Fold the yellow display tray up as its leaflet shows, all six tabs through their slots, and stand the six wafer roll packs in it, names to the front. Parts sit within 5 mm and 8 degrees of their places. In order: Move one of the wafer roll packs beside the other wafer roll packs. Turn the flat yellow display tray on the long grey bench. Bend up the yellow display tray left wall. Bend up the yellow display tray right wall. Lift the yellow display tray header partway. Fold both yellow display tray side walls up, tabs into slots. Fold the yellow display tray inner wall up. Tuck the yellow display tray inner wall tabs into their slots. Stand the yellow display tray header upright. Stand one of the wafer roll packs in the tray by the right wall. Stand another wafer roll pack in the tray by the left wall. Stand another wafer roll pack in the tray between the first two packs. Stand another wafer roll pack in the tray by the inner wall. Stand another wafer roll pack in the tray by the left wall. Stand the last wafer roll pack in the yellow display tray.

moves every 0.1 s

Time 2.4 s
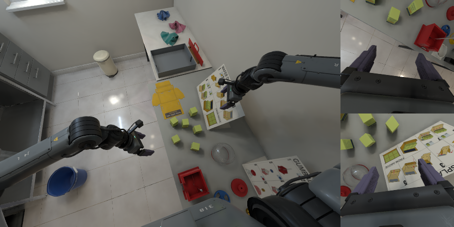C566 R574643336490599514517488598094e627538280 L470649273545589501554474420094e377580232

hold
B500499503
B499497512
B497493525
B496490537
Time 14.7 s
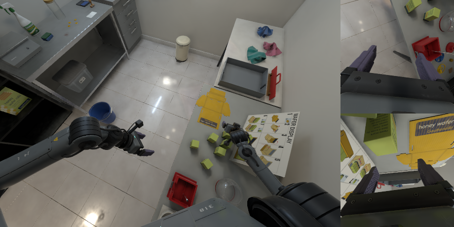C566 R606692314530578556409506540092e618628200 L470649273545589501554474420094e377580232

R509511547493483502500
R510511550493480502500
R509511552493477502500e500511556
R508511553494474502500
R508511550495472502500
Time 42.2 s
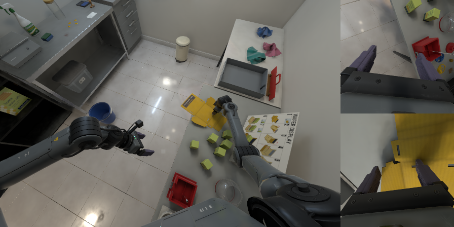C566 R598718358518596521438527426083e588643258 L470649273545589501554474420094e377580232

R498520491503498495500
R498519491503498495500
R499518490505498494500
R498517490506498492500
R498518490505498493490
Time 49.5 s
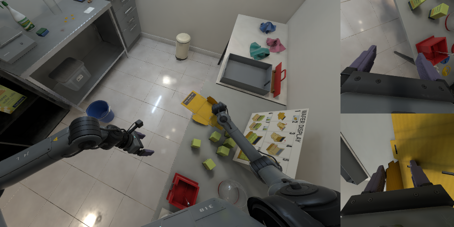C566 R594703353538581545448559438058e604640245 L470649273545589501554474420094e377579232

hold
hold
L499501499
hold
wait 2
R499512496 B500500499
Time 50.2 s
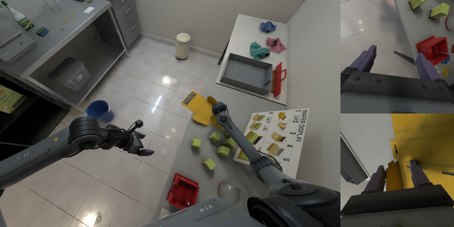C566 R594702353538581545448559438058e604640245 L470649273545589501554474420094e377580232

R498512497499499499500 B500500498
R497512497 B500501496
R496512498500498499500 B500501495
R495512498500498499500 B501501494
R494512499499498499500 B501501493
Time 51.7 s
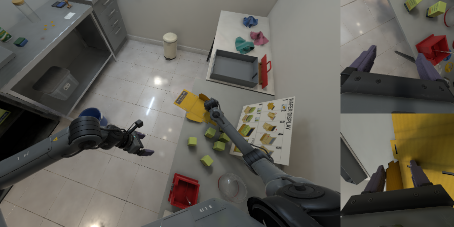C566 R579702362532581549456558432058e598641254 L470649273545589501554474420094e377580232

R481512504500496499500 B501503481
R480512504500496499500 B501503480
R479512504500495499500 B501504479
R479512504500495499500 B502504479
R478513504499495499500 B502504478
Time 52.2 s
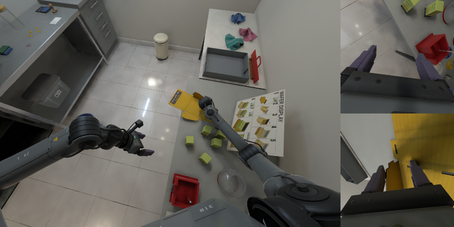C566 R568702367528581552462559429058e593640259 L470649273545589501554474420094e377580232

R476512504499495499500 B501504477
R476512504500495499500 B501504477
R476512503500495499500 B501504477
R475513503500495499500 B502504476
R474513503500495499500 B502504476
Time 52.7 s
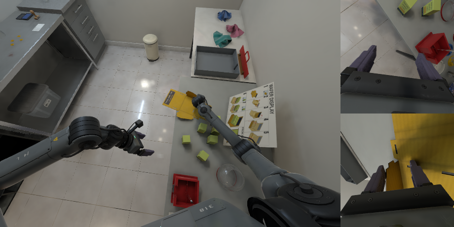C566 R555702371524581554468559426058e587640265 L470649273545589501554474420094e377580232

R474513502499495499500 B502504476
R474513502500495500500 B501504476
R473513502500495500500 B501504476
R473512501500495499500 B501504476
R473512500500495499500 B502504475
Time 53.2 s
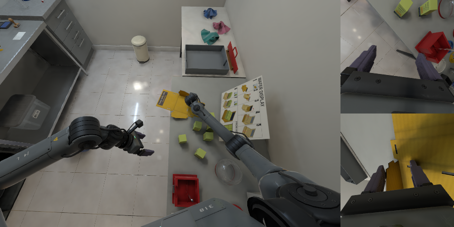C566 R541702375519581555476559423058e579639270 L470649273545589501554474420094e377580232

R473513500500495500500 B502504475
R474513499500495500500 B502504476
R474512499500495499500 B501504477
R474512499500495499500 B501504477
R475513498500495500500 B501504477
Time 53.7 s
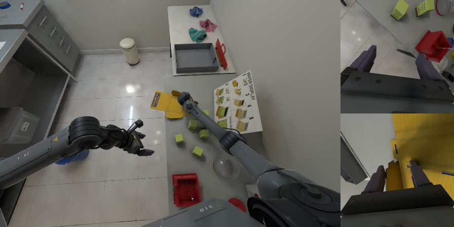C566 R528702377514581557482558421058e572637273 L470649273545589501554474420094e377580233

R475513497500495500500 B502504477
R476512497500495500500 B502504478
R477512496500496500500 B501504479
R477512496501496500500 B501504479
R477512496500496500500 B501503480
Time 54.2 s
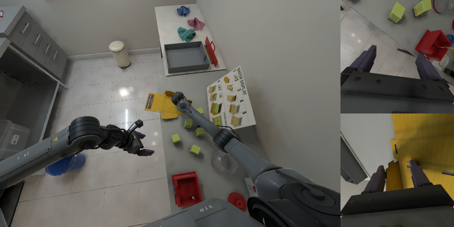C566 R514702378509581558490559420058e564635277 L470649273545589501554474420094e377580232

R479513495500496500500 B501503481
R480513495500496500500 B501503482
R481512495500496499500 B501503483
R482512494500496499500 B501503483
R483513494500497500500 B501503484
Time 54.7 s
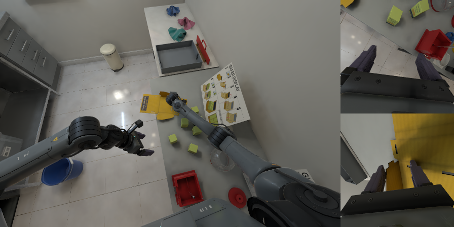C566 R504702378505581558496558419058e557633279 L470649273545589501554474420094e377580232

R484513494500497500500 B501502486
R486512494500497500500 B501502487
R487512494500497500500 B501502488
R488512494 B501502489
R489512494500498500500 B501502490
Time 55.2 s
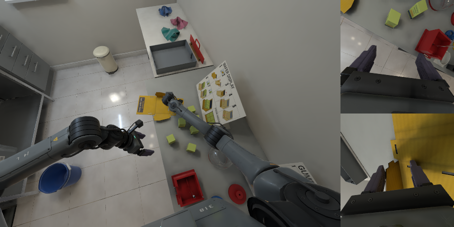C566 R497702377502581558499558419058e553632279 L470649273545589501554474420094e377580233

R491512494501498500500 B500502491
R492512494501498500500 B500501493
R494513494 B500501494
R495513495500499500500 B500501495
R497513495500499500500
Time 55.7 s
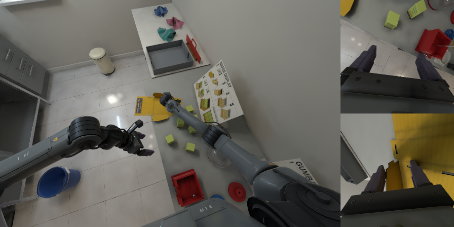C566 R492702377501581559502559419058e550631280 L470649273545589501554474420094e377580232

R498513495 B501500498
hold
R500512495
hold
hold
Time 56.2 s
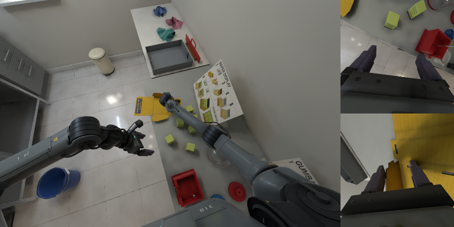C566 R491702376500581559502559419058e550631280 L470649273545589501554474420094e377580232

R501513496 L489512519503493502460
R501514495 L478524540505486504460
L473528547506483505460
L473527548507483505460
L473527547507483504460
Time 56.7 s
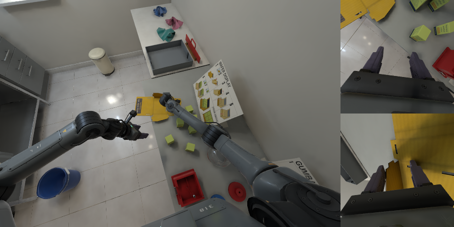C566 R491702376500581559502559419058e550631280 L458661296536591521574486435056e378584233

L473527547508482503460
L473527547509482503460e506512504
L473527547509483502466e508512506
L473526547509483502500
L472527547509483501500
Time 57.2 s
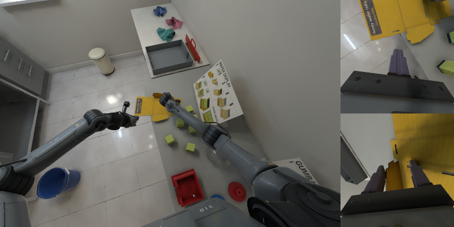C566 R491702376500581559502559419058e550631280 L443676322521587544592497461000e383591235

L473526547510483500500
L473526547511484500500
L473526546511484500500
L473526546511484499500
L473526547511484499500
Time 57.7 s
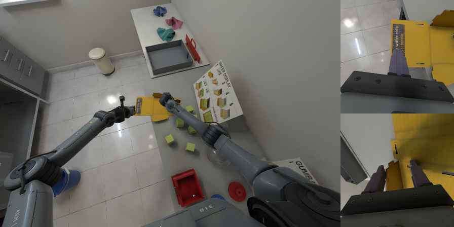C566 R491702376500581559502559419058e550631280 L429690349506577564599500490000e392602241

L475524543511485499500
L485514525508491499500
L494505506
hold
hold
hold
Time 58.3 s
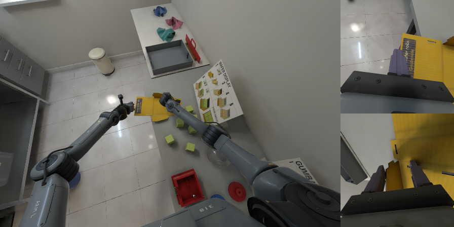C566 R491702376500581559502559419058e550631280 L423695358500571571600500501000e402609245

hold
L500502497
hold
L499502497
hold
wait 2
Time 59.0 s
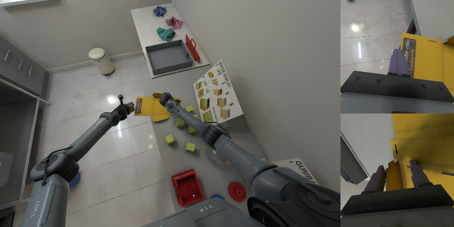C566 R491702376500581559502559419058e550631280 L423695358500571571600500501000e401609245

L498517498
L497532498
L500529497
L500515498
L499508498
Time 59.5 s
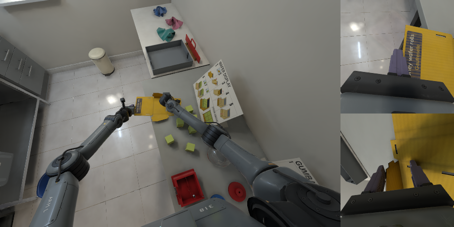C566 R491702376500581559502559419058e550631280 L423705358500571571600500501000e408614247

L501505498
L504503498
L505502498
L506502498500501499500
L507501498
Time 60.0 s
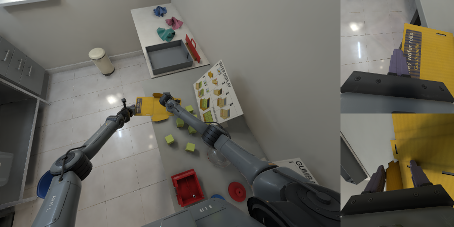C566 R491702376500581559502559419058e550631280 L424706358500570571600500500000e410615247

L507497498499501499500
L508493498
L508487498
L509482498
L512477498
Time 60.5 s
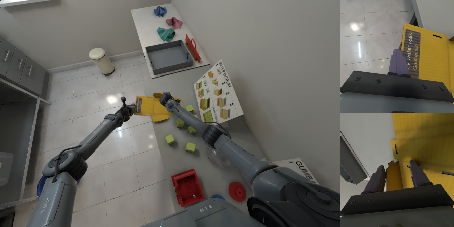C566 R491702376501581559502559419058e550631280 L425702358500571570600500500000e406612246

L514473498
L518470498
L521469498
L525470498
L528473498500501499500
